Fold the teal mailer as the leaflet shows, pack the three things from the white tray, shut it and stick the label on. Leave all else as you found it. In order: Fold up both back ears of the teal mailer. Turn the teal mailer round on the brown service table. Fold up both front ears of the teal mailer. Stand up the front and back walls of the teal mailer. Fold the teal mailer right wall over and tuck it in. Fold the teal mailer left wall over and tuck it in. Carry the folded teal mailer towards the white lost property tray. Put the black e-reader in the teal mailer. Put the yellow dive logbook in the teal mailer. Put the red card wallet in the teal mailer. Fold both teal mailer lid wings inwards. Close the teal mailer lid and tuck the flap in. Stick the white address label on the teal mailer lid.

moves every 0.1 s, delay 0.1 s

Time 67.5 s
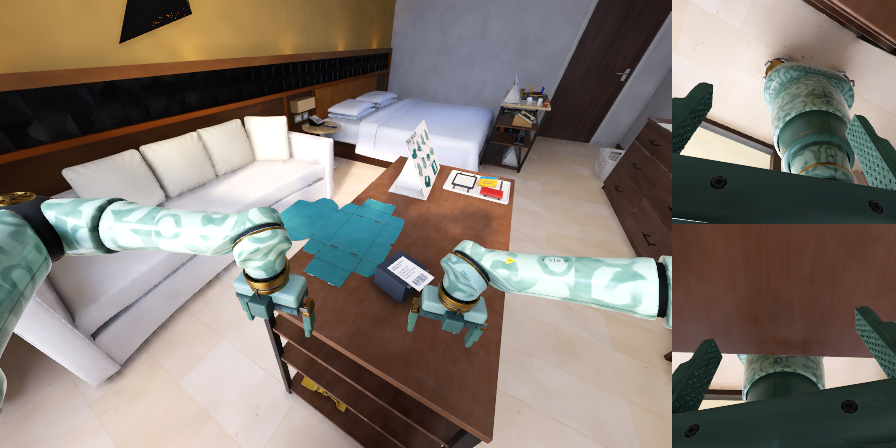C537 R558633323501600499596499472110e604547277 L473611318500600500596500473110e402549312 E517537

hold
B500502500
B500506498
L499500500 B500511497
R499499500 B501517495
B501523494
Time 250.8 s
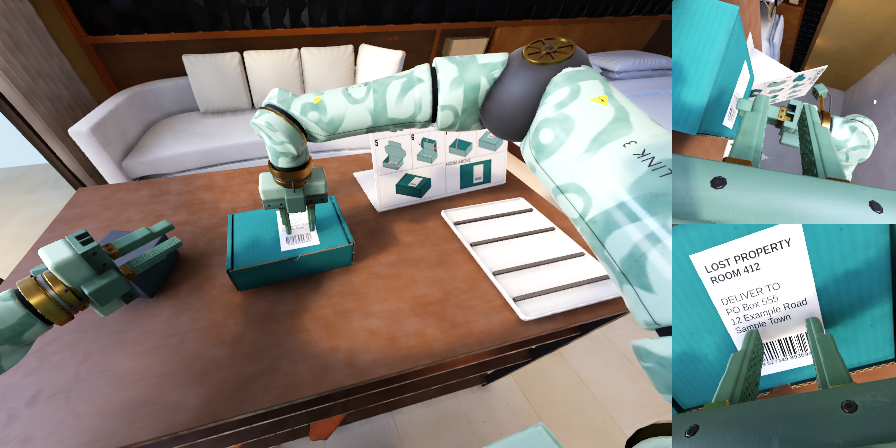C546 R483595337501600500598499519036e551524320 L434575318556511582506401509026e367546215 E484546

R501499498
R501493496
R503491490
R505495481
R505502482
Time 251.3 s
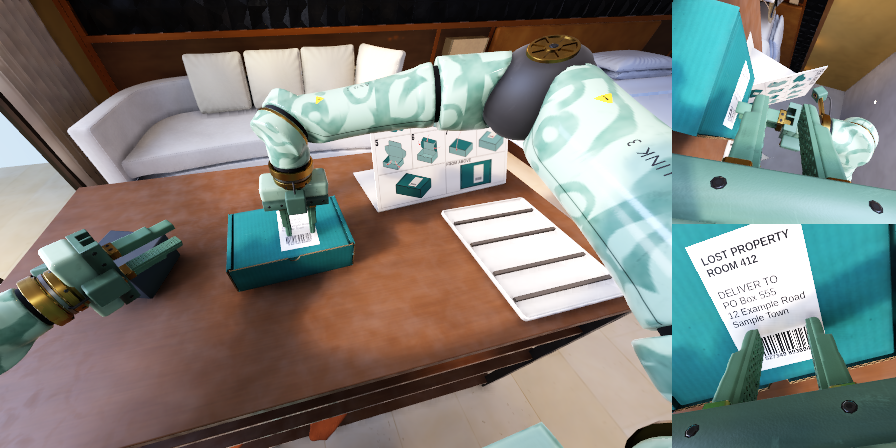C546 R484593334501600500598499519036e554522320 L434575318556511582506401509026e367546215 E484546

R503508491
R501509497
hold
hold
hold
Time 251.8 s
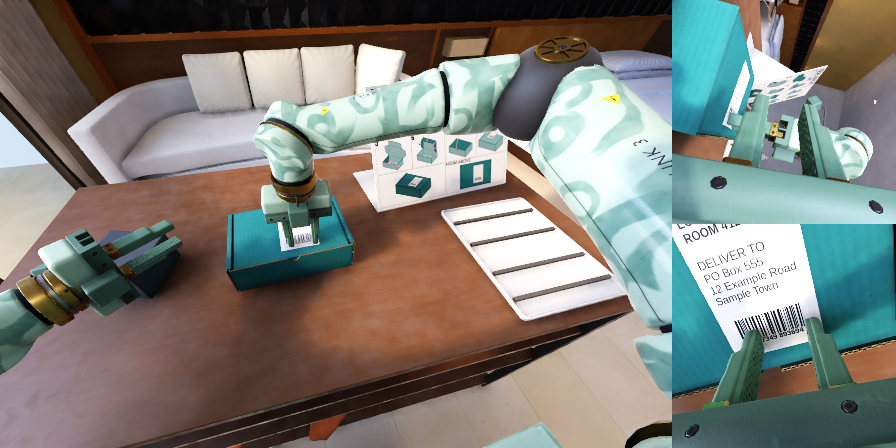C546 R485595330501600501598499519036e554523320 L434575318556511582506401509026e367546215 E484546

R506484499500500500504
R515468499500502500514
R528466499500504500500
R538474499499506500510 L501499499
R543479499499507500500
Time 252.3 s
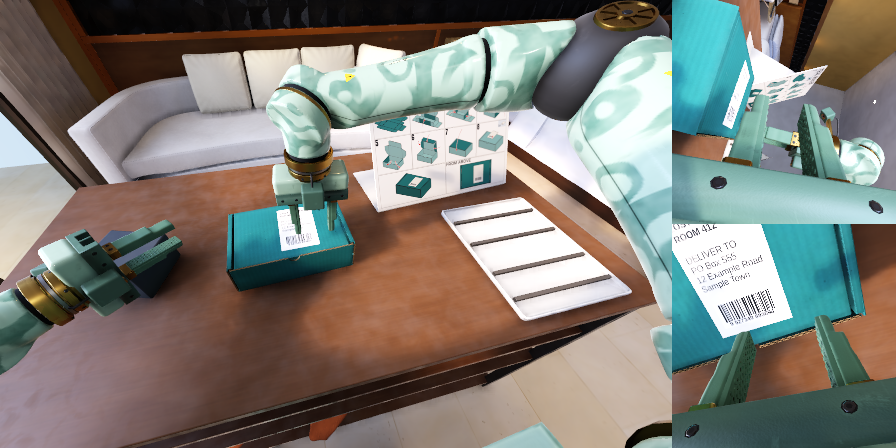C546 R496583330500600500599500514060e566515318 L434575318556511582506401509026e367546215 E484546

R544480499500507500510
R544479498500507499500
R541480498499507499500
R526488499
hold
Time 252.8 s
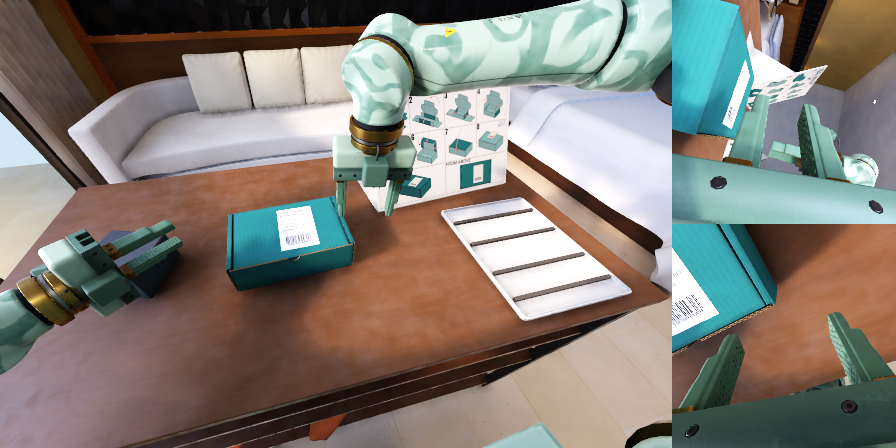C546 R516574329500600500600500502070e586511312 L434575318556511582507401509026e366546215 E484546

hold
R500499500
hold
hold
hold
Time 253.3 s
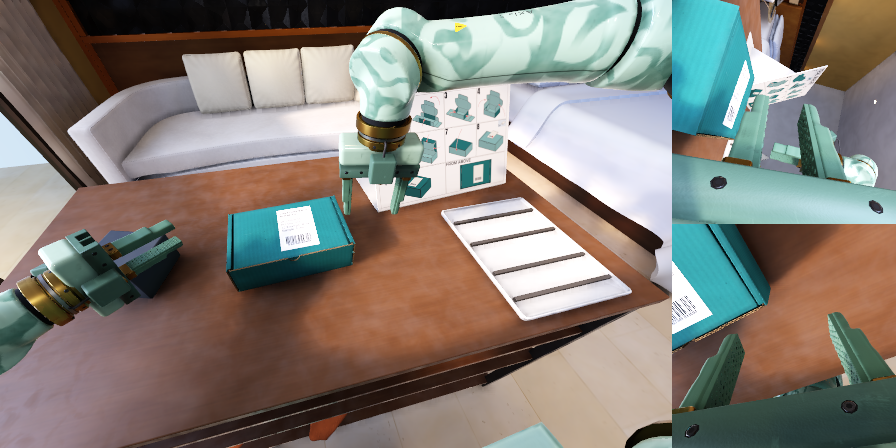C546 R516573330500600500600500502070e586511312 L434575318556511582506401509026e367546215 E484546

hold
hold
hold
hold
hold
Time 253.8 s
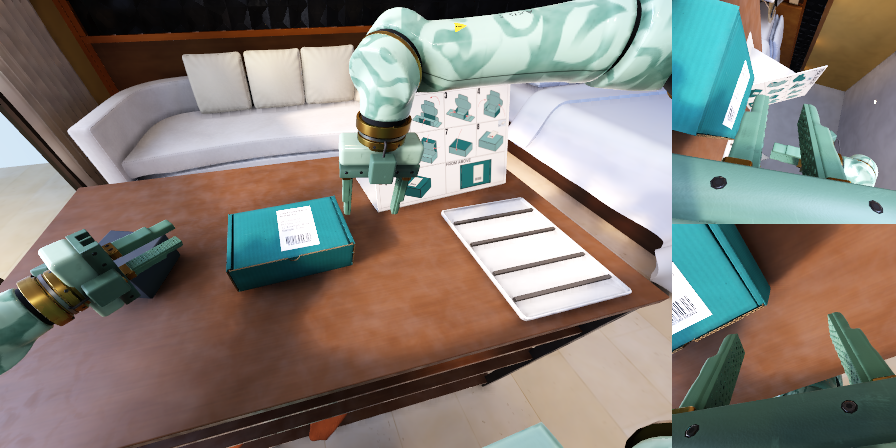C546 R516573330500600500600500502070e586511312 L434575318556511582506401509026e367546215 E484546

hold
hold
hold
hold
hold
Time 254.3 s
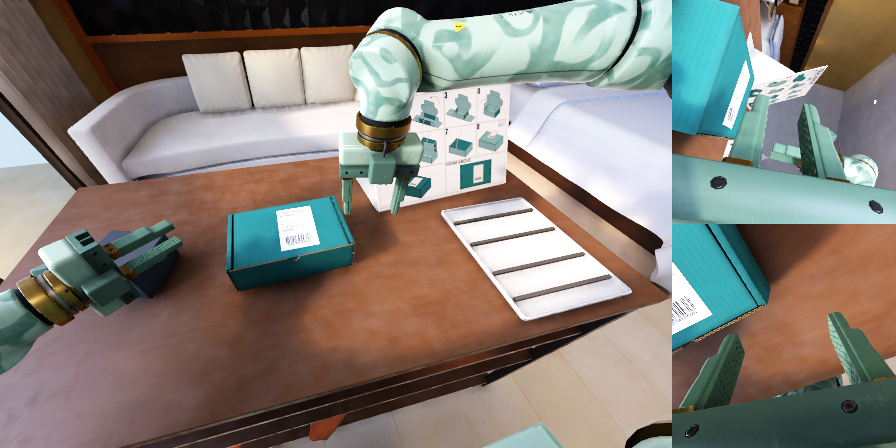C546 R516573330500600500600500502070e586511312 L434575318556511582506401509026e367546215 E484546

done
